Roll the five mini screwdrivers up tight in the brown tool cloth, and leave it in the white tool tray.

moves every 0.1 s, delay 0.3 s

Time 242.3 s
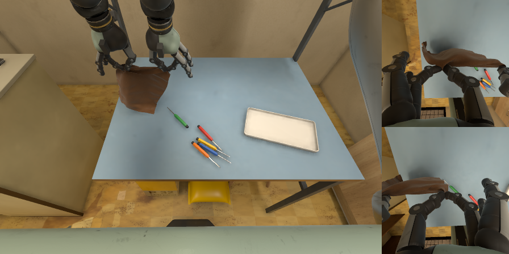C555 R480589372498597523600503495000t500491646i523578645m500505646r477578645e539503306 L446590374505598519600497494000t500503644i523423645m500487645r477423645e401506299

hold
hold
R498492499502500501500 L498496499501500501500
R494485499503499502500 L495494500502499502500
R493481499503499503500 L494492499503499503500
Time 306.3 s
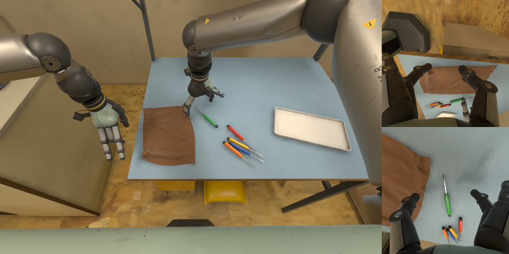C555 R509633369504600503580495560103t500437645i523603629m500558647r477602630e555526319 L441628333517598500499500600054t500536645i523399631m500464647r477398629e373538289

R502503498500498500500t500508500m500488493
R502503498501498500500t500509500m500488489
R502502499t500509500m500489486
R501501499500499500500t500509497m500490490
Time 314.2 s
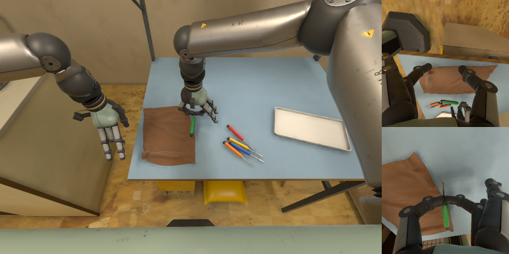C555 R504634358505600499599495485000t500491628i523583643m500505630r477583643e557532321 L441628333517598500499500600054t500536645i523399631m500464647r477398629e373538289

R495497489500519500500e495499500
R495498489500518500500e495495499
R495498488500518500500e496497499
R494498488500518500500e498502500
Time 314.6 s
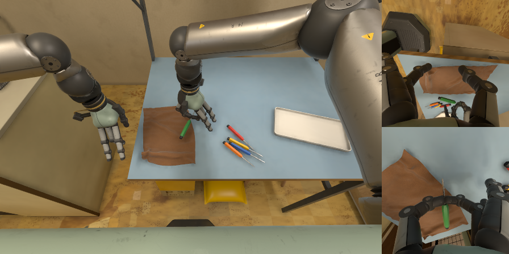C555 R501634353504600498591495458000t500491628i523583643m500505630r477583643e558534321 L441628333517598500499500600054t500536645i523399631m500464647r477398629e373538289

R494497488500518500500e497500500
R495498488500519500500e496495499
R495498488500519500500e497499500
R494499488500518500500
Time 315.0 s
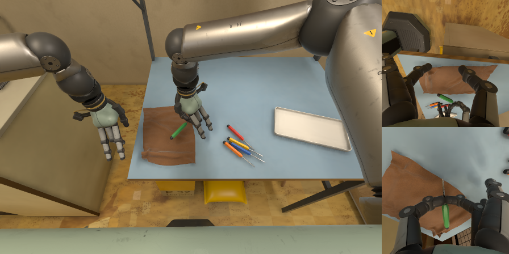C555 R498633349504600497578495438000t500491628i523583643m500505630r477583643e557532321 L441627333517598500499500600054t500536645i523399631m500464647r477398629e373538289

R494501487500518500500
R493503485500518500500e498506501
R492505484500518500500e495501500
R491506482500518500500e493501500
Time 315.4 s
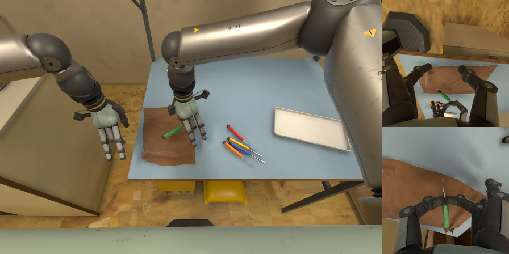C555 R495633344503600496554495416000t500491628i523583643m500505630r477583643e557532321 L441628333517598500499500600054t500536645i523399631m500464647r477398629e373538289

R491507483500518500500
R493509484500518500500
R495510487500515500500
R496509492500509500500
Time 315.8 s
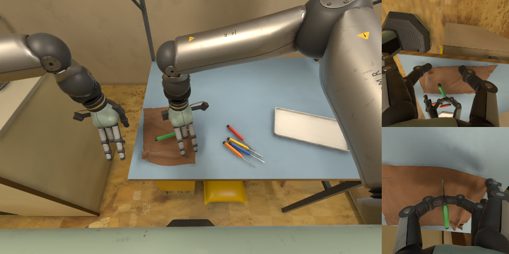C555 R491636337502600495529495405000t500491628i523583643m500505630r477583643e555534321 L441628333517598500499500600054t500536645i523399631m500464647r477398629e373538289

R498509495
hold
R501501499
hold
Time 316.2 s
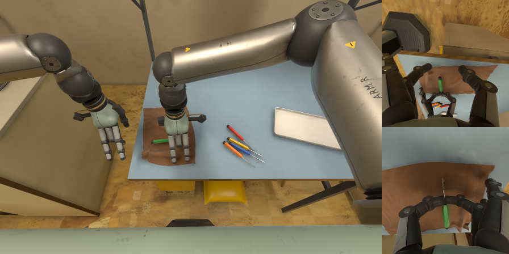C555 R488640333501600495512495401000t500491628i523583643m500505630r477583643e554538322 L441628333517598500499500600054t500536645i523399631m500464647r477398629e373538289

hold
R501502499
R501504499500500501500
R501504499
R501504499
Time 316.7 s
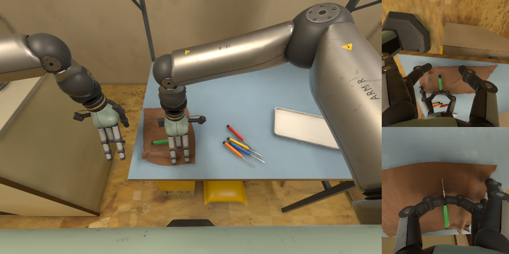C555 R488641333501600495512495401000t500491628i523583643m500505630r477583643e554539322 L441628333517598500499500600054t500536645i523399631m500464647r477398629e373538289

Rm500496498r500501499
hold
hold
Rt500501499i500501499m500497498r500501499
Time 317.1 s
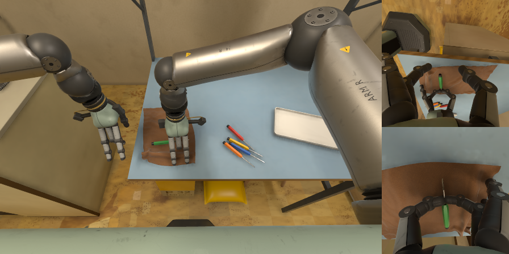C555 R488643333500600494512494401000t500491628i523583643m500505630r477584643e554541322 L441628333517598500499500600054t500536645i523399631m500464647r477398629e373538289

Rt500498500i500509495m500502500r500509495
Rt500494501i500516490m500508501r500513491
Rt500493501i500516489m500510501r500513491
Ri500511491m500509501r500511491
R501499499r500508494
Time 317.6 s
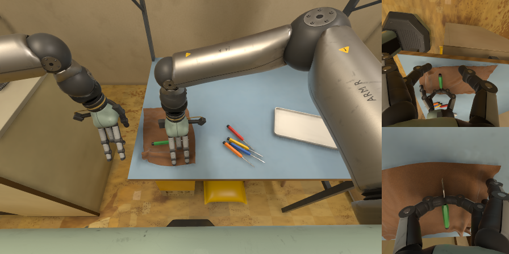C555 R488643333500600494512494401000t500490628i523585641m500505630r477586641e554541322 L441628333517598500499500600054t500536645i523399631m500464647r477398629e373538289

Ri500504496m500502500
Ri500502498
hold
hold
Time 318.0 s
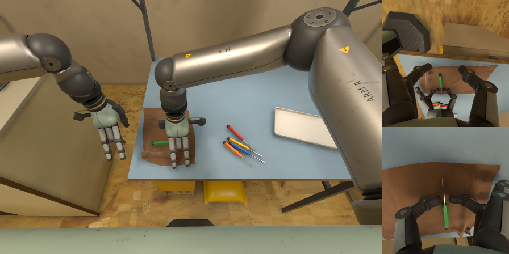C555 R488643333500600495512495401012t500484629i523598633m500514631r477600631e554541322 L441628333517598500499500600054t500536645i523399631m500464647r477398629e373538289

R501498499i500502498
R501497499
R501496499i500503497
R501494499i500505496
R501491499i500505496
R502488499
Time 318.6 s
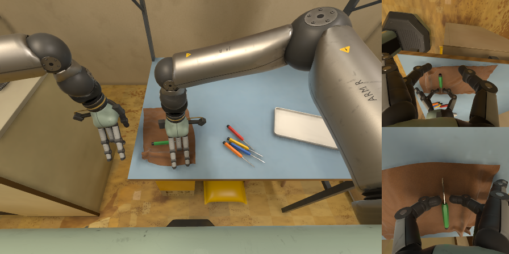C555 R488643333500600495512495401014t500483629i523595635m500515631r477603629e554541322 L441628333517598500499500600054t500536645i523399631m500464647r477398629e373538289

R505486497500501500500i500504496
R511485495500504500500i500504497
R519486493500508500500
R528487491500512500500i500504496e527486497
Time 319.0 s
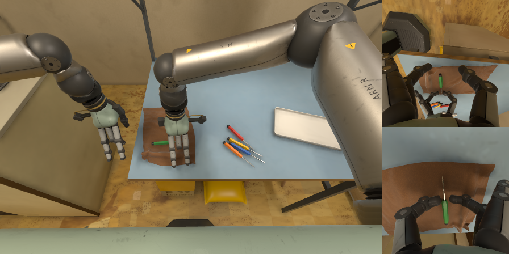C555 R488639333500600495512495401014t500483629i523599632m500515631r477603629e555539322 L441628333517598500499500600054t500536645i523399631m500464647r477398629e373538289

R535490488500516500500i500502498e531481494
R537494486500517500500
R539498486500517500500
R539499487500517500500
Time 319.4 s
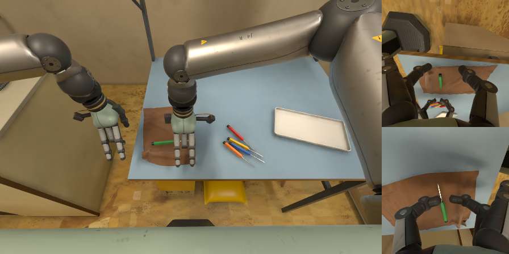C555 R496634330500600495500495400014t500483629i523602630m500515631r477603629e564534321 L441628333517598500499500600054t500536645i523399631m500464647r477398629e373538289

R539500487500517500500
R540501486500518500500
R540501486500518499500
R539501486499518499500e537502484
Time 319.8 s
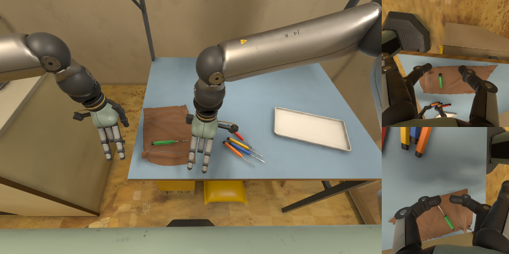C555 R512632324498600496475496403014t500483629i523603629m500515631r477603629e581532318 L441627333517598500499500600054t500536645i523399631m500464647r477398629e372538289

R538501486499518500500e537502481
R538502486500517500500e539503478
R534505488500514500500
R528509490500510500500
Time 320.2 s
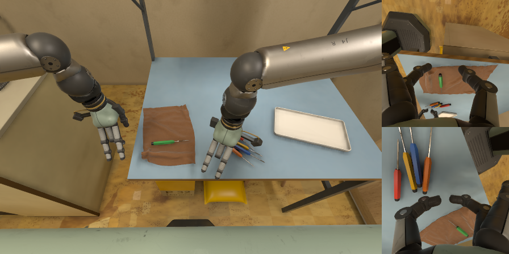C555 R529633319497600496449496414014t500483629i523603629m500515631r477603629e598533311 L441627333517598500499500600054t500536645i523399631m500464647r477398629e372538289

R523513492500507499500
R521515492500506499500
R516512494500504500500
R508505496500502500500
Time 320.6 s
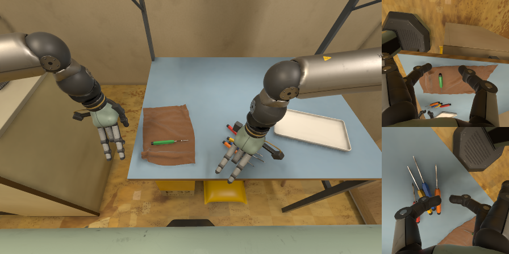C555 R543635314496600497432495427014t500483629i523603629m500515631r477603629e612536302 L441627334517598500499500600054t500536645i523399631m500464647r477398629e372538290

R502500498
hold
hold
hold
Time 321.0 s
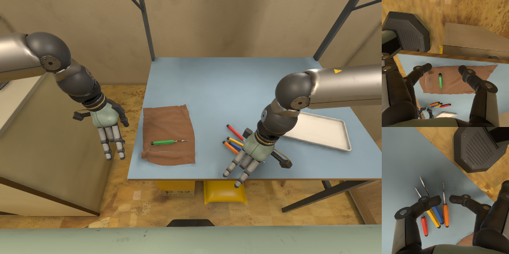C555 R550640311496600497428495431014t500483629i523603629m500515631r477603629e618539298 L441627334517598500499500600054t500536645i523399631m500464647r477398629e372538289

hold
R500500500
hold
hold
hold
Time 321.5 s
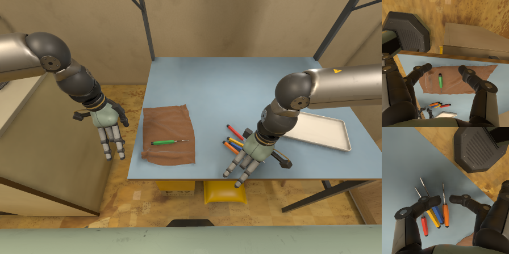C555 R550640311496600497428495431014t500483629i523603629m500515631r477603629e618539298 L441627334517598500499500600054t500536645i523399631m500464647r477398629e372538289

R500500499500501500500
R499503500500502500500
R499505500
R499505499
R500505499
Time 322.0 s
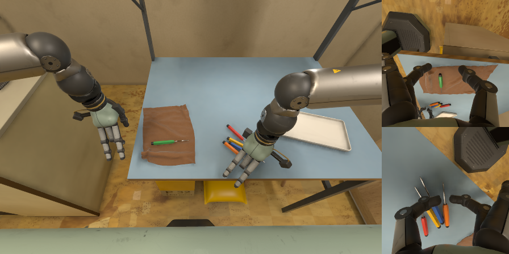C555 R550640312496600497427495432014t500483629i523603629m500515631r477603629e618540298 L441627334517598500499500600054t500536645i523399631m500464647r477398629e372538289

R501505499
R501505499
R500505499
R500499499
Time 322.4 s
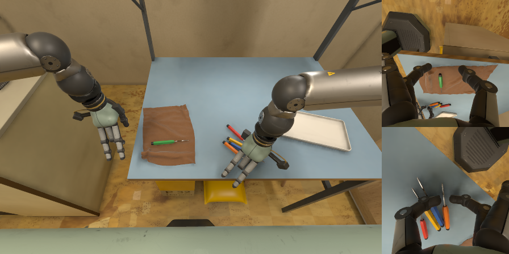C555 R549642312496600497426495432014t500483629i523603629m500515631r477603629e617541299 L441627334517598500499500600054t500536645i523399631m500464647r477398629e372538289

hold
hold
hold
hold
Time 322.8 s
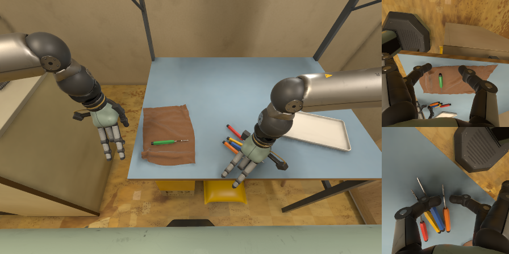C555 R549643312497600497426496432014t500484629i523603629m500515631r477603629e617542300 L441627334517598500499500600054t500536645i523399631m500464647r477398629e372538290

hold
Rt500501500m500499500
R500500499t500504500m500495500
Rt500505500
Rm500495500
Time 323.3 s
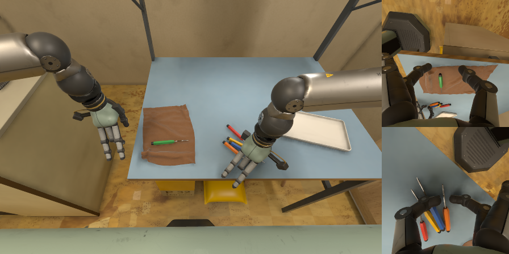C555 R549643312496600497426495432014t500483629i523603629m500515631r477603629e617542299 L441627334517598500499500600054t500536645i523399631m500464647r477398629e372538290

Rt500504500m500495500
R500500499499500501500t500504500m500495500
Rt500504500m500495500
R500500499t500504500
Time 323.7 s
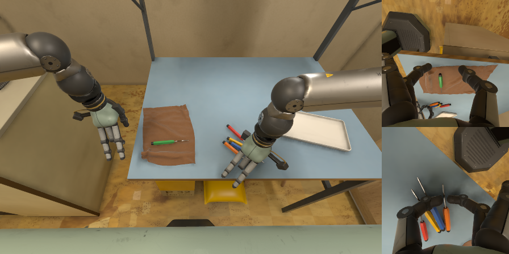C555 R549643312496600497426496432005t500487629i523603629m500510631r477603629e617542299 L441627334517598500499500600054t500536645i523399631m500464647r477398629e372538290

Rt500504500
Rt500500499m500498499
Rt500502498i500496503m500495497r500498502
Ri500494505m500494496r500494505
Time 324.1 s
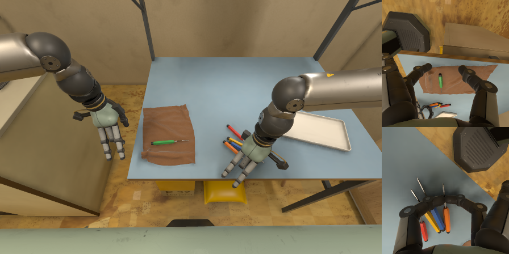C555 R549643312496600496426494432000t500491629i523603629m500506631r477603629e617542299 L441627334517598500499500600054t500536645i523399631m500464647r477398629e372538289

Rt500503498i500494505r500492506
Ri500494505r500493506
R500497499i500494505m500494497r500494505
R500493499i500493505r500493505
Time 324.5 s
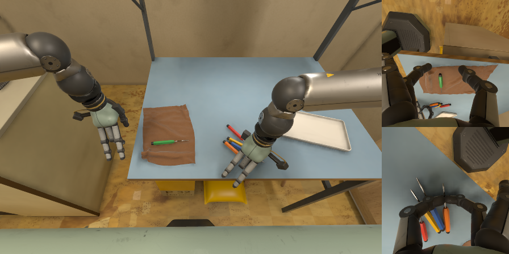C555 R549643312496600496426494432000t500491629i523600631m500505631r477601631e617542299 L441627334517598500499500600054t500536645i523399631m500464647r477398629e372538290

R499488500i500493504r500496503
R497485500500498500500i500494504r500499501
R493484502500495499500i500494504r500499501
R489484504500492499500i500494504r500500499
